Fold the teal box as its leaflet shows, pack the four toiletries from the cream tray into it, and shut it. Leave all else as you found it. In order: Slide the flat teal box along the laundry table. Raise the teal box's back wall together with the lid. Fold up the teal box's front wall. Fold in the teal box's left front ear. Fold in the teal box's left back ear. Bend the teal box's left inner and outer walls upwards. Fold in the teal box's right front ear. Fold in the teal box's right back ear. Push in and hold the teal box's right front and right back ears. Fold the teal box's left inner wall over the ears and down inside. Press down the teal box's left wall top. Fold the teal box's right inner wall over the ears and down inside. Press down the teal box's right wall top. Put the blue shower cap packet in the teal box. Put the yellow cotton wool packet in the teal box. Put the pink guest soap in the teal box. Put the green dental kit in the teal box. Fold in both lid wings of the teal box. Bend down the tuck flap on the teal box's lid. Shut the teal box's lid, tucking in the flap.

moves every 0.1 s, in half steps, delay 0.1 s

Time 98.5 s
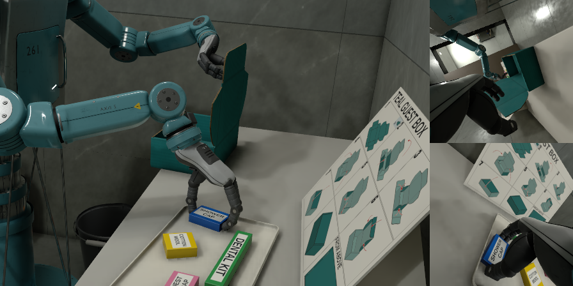C520 R507611452499600500585501448063t515507624i521584626m504585625e416571447 L516572586574537444560500580058t515490624i521417625m504417625e433569656

R500496500i500496500m500497500
R500478500t501510500i500493500m500494500e504488492
R500458500e507482489
R500448500t500510499e510480491
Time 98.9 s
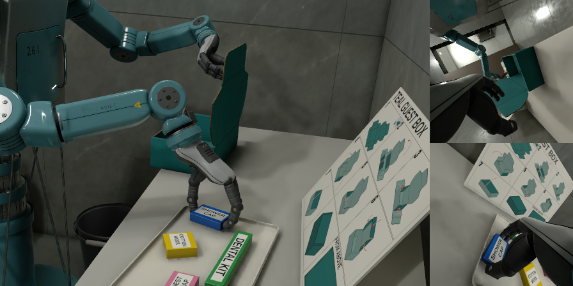C520 R507611452499600500585501448062t515510625i521586626m504587625e416570446 L516572586574537444560500580058t515490624i521417625m504417625e433569656

R500450500
R500468500
hold
hold
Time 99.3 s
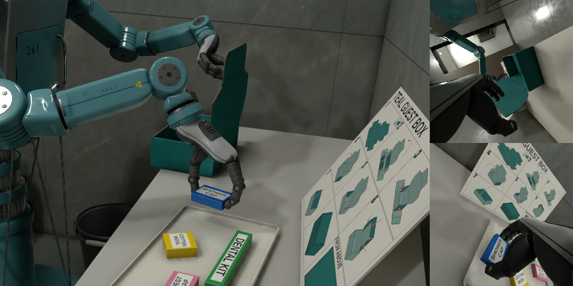C520 R507600452499600500585501448061t515509624i521585626m504585625e418567445 L516572586574537444560500580058t515490624i521417625m504417625e433569656

hold
R479486532500494500500
R456474565500488500500
R442470580500484500500 L498498501
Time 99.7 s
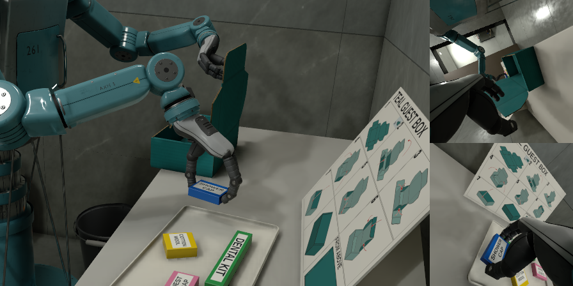C520 R505598457499600500587501450061t515509624i521585626m504585625e417568445 L516572586574537444560500580058t515490624i521417625m504417625e433569656

R440472581500482500500
R439472579501482502500
R441472578501484502500
R445474581501484502500
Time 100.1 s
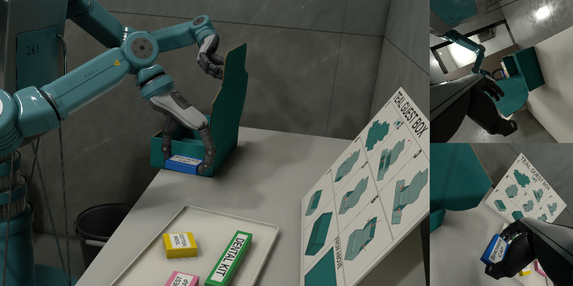C520 R492592473499600500592501462061t515509624i521585626m504585625e413571444 L516572586574537444560500580058t515490624i521417625m504417625e433569656

R452476585501486502500e514506518
R470482590501488502500
R491488595500492500500
R513494603
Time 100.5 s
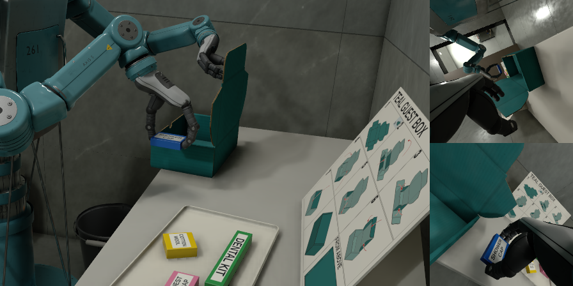C520 R484588492499600500596501470061t515509624i521585626m504585625e416572449 L516572586574537444560500580058t515490624i521417625m504417625e433569656

R527498607
R532502610501500502500e557490584
R534502611e559470571
R534502609e560450560
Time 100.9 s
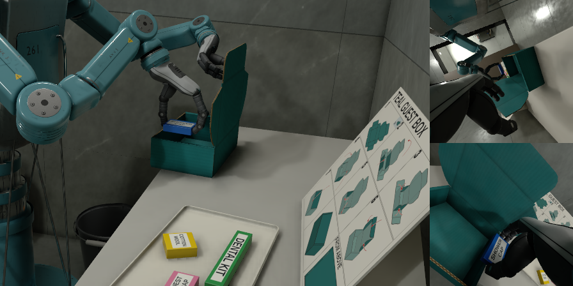C520 R489587514498600500596502471061t515509624i521585626m504585625e428572465 L516572586574537444560500580058t515490624i521417625m504417625e433569656

R534500609e558440561 L500500500
R531500608e550438568
R532504605e538450578
R529518596e527458575
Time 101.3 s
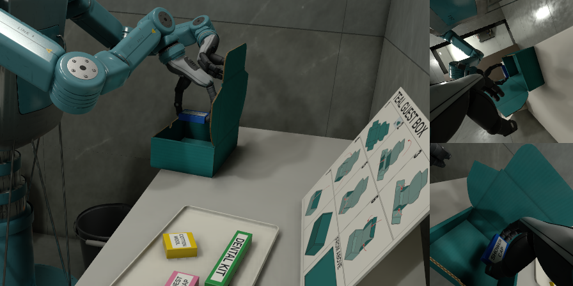C520 R496588537498600500596502471061t515509624i521585626m504585625e440560480 L516572586574537444560500580058t515490624i521417625m504417625e433569656

R527538582e519460563
R521562556e512468542
R513580534e504486526
R507580515e497506516
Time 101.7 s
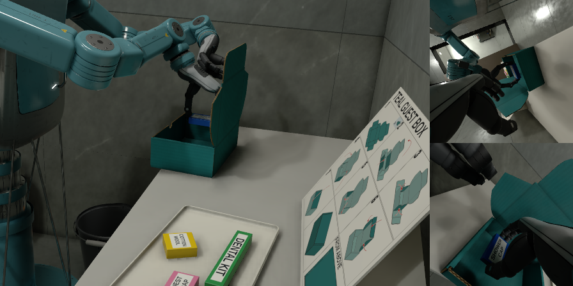C520 R501597553498600499596501471061t515509624i521585626m504585625e444552494 L516572586574537444560500580058t515490624i521417625m504417625e433569656

R504568505t499510500e492520509
R500550500e491522505
R500534500t499508500i500496500m501496500e492516502
R500516500t500503500i500499500m500499500
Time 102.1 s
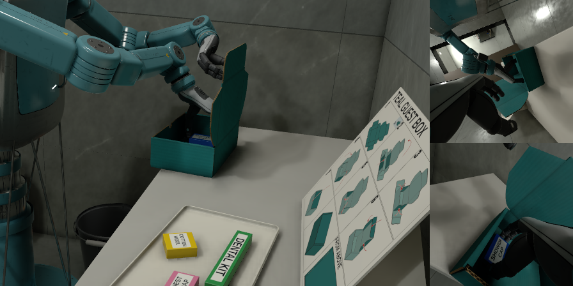C520 R502610554498600500596502471061t515509625i521585626m504585625e443554496 L516572586574537444560500580058t515490624i521417625m504417625e433569656

Rt501500500i500501500m500501500
Rt501499500i500502500m500501500
Rt501498500i500502500m500502500
Rt500498500i500502500m500502500
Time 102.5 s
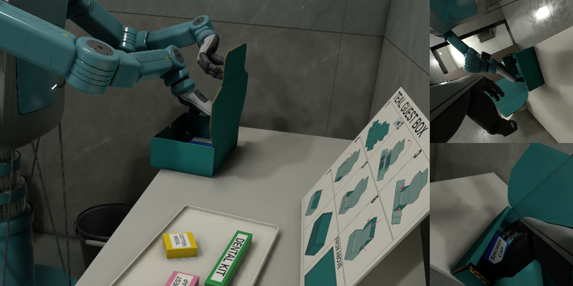C520 R502612554499600500596501471064t515508625i521586626m504587625e443555497 L516572586574537444560500580058t515490624i521417625m504417625e433569656

Rt500494500i500505500m500506500
Rm500505500
Rm500503500
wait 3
R500474500
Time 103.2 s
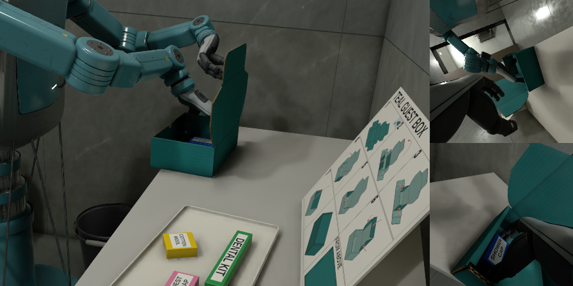C520 R502612554499600500596502471076t515501625i521592626m504592626e443555497 L516572586574537444560500580058t515490624i521417625m504417625e433569656

R499446498
R495424491e518456477
R487416479e521444462
R479422454500498500500e516454438
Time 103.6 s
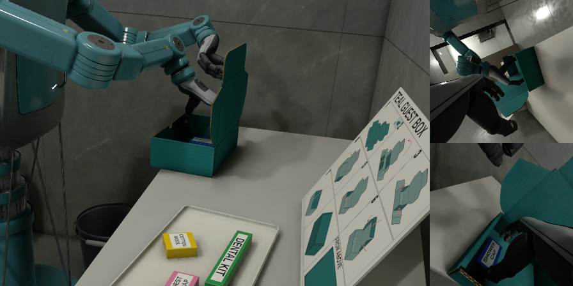C520 R501602553499600501596501471076t515501625i521592626m504592626e445551494 L516572586574537444560500580058t515490624i521417625m504417625e433569656

R471440432500494500500i500501500
R467462412498492501500t500504500i500498500m500499500
R467480399498488501500t500501500i500499500
R467492393501486502500t500503500e470496382
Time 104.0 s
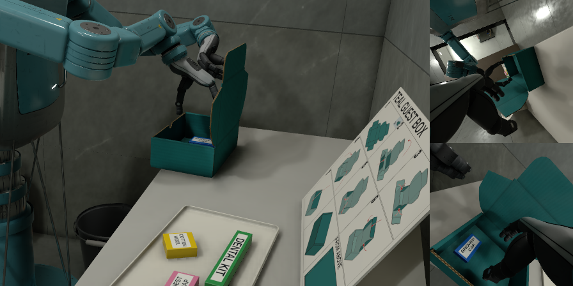C520 R497589543500600501597501474076t515501625i521592626m504592626e446544477 L516572586574537444560500580058t515490624i521417625m504417625e433569656

R468498389501486502500t500499500m500499500e457494381
R468498389499486503500t500503500i500499500e446492385
R468498389499486503500t499500500m500499500e437488390
R468500390500486500500t500504500
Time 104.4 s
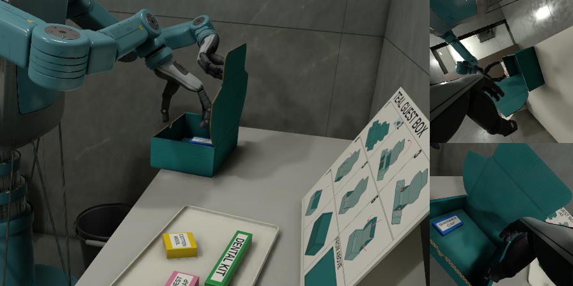C520 R489587517499600500599501485073t515504625i521591626m504591626e437543452 L516572586574537444560500580058t515490624i521417625m504417625e433569656

R468498390500486500500t500499500i500499500m500498500
R472500389500486500500t500503500m500499500
R481502390499486503500t500499500m500499500
R496508390499486503500
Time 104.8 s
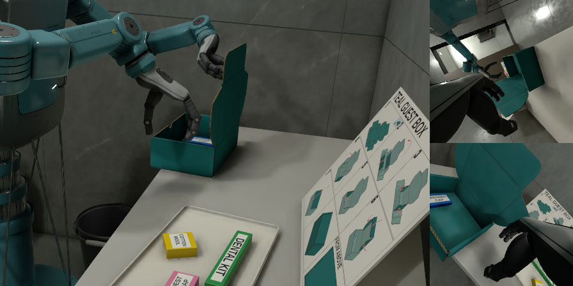C520 R483587497500600500600500494070t515505625i521590626m504590626e420541432 L516572586574537444560500580058t515490624i521417625m504417625e433569656

R510512389500486500500t500499500i500499500m500499500e426478453
R519516391500488500500t500504500
R525518391500488500500t500501500m500499500
R527520390500488500500t500502500i500499500m500499500
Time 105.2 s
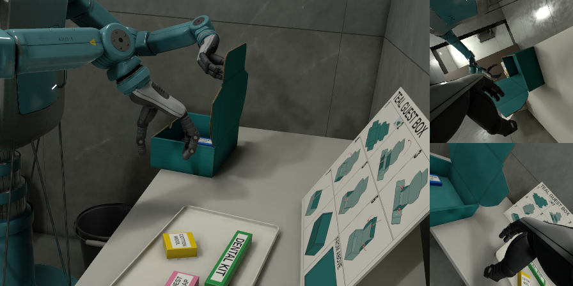C520 R483589471499600500600501506069t515506625i521589626m504589626e404537421 L516572586574537444560500580058t515490624i521417625m504417625e433570656

R529518389500488500500t500499500
R529518389500488500500
R529518389499486498500i500499500m500499500
R527520390497486499500t500503500i500498500
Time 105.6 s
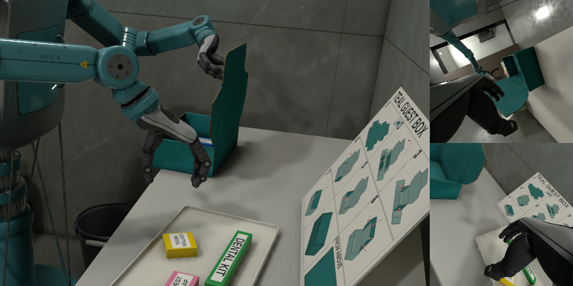C520 R489593447498600500599502514067t515507625i521588626m504588626e399536419 L516572586574537444560500580058t515490624i521417625m504417625e433569656

R526518399498488501500t500499500i500499500
R517512437t500499500
R505504477
hold
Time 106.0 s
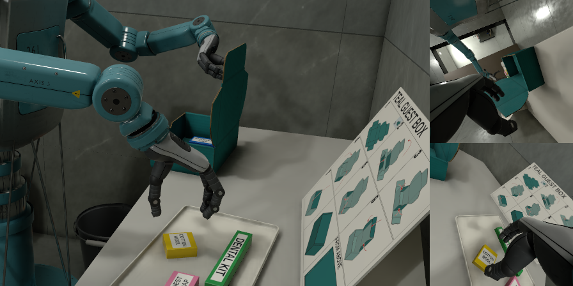C520 R494597428498600500598502522066t515507625i521587626m504588626e401538420 L516572586574537444560500580058t515490624i521417625m504417625e433569656

R499500498499500498500
hold
R500500500
R501504502e500492500
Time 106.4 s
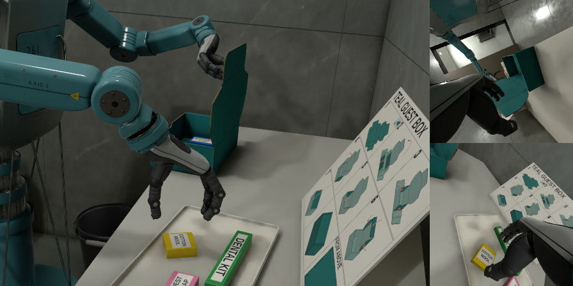C520 R495597427499600500598501522066t515506625i521587626m504588626e401538420 L516572586574537444560500580058t515490624i521417625m504417625e433569656

R501526502
R503548501498498501500
R501556502
R501548502
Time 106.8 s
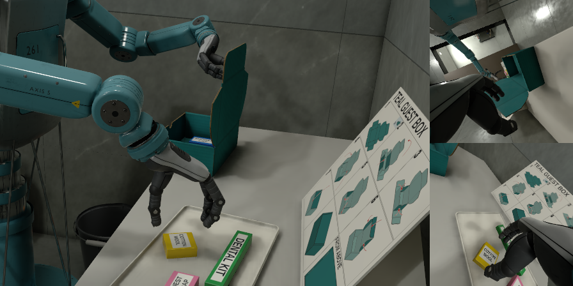C520 R495602427499600499597501523067t515506625i521587626m504588626e402539421 L516572586574537444560500580058t515490624i521417625m504417625e433569656

R500538500
R499530498
R500518500
hold
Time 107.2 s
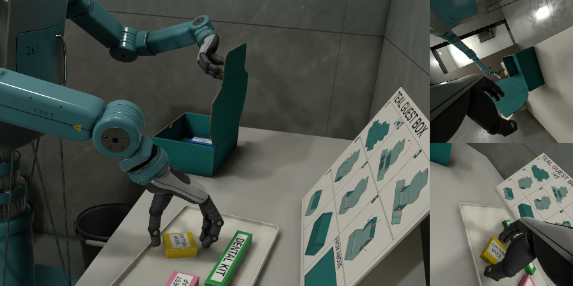C520 R495611427499600499597501523067t515506625i521587626m504588626e403543422 L516572586574537444560500580058t515490624i521417625m504417625e433569656

hold
Rt500502500i500498500m500497500
Rt500507500i500492500m500492500
Rt500511500i500489500m500488500
Rt500511500i500489500m500488500
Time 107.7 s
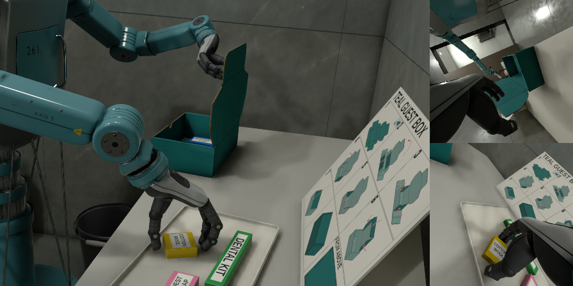C520 R495612428499600499597501523064t515507625i521586626m504586626e404543422 L516572586574537444560500580058t515490624i521417625m504417625e433569656

Rt500510500i500495500m500494500
Rt500499500i500499500m500499500
Rt500503499i500497499m500499499
Rt500507499i500494499m500497499
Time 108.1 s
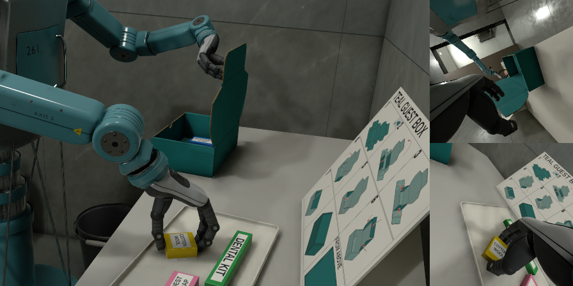C520 R495611428499600499597501523048t515514625i521577626m504577626e404543422 L516572586574537444560500580058t515490624i521417625m504417625e433569656

R500496500t501511499i500494499m500497499
R500478500t501510499
R500458500t501512498i500492499m500495499
R500448500
